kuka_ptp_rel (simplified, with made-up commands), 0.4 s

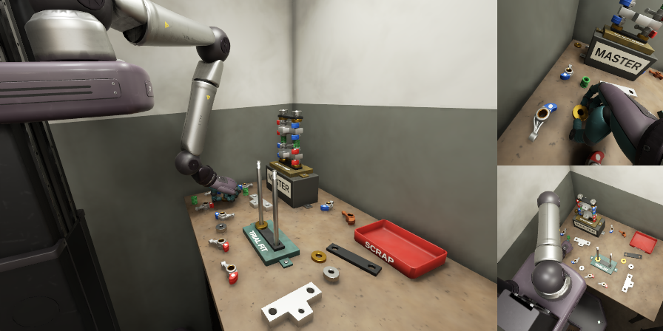R joints -36 94 6 107 18 -64 31, 343 237 -3, 4 34 -94, 100 -9 1, 17, tips 18 24 107, 17 68 108, 6 44 63, -10 41 57, -22 41 52. Torso joints 901. Base. Camera 165 -512 372, 33 89 -30, 93 -36 -6

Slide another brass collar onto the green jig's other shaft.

PTP_REL {A1 0.20, A2 -2.27, A3 0.12, A4 2.47, A5 0.12, A6 -0.23, A7 -0.05}
GRIP(2.1)
SET_ring({ring_x 0.4, ring_y 0.9, ring_z -0.9})
SET_little({little_x -0.3, little_y 0.9, little_z -0.9})
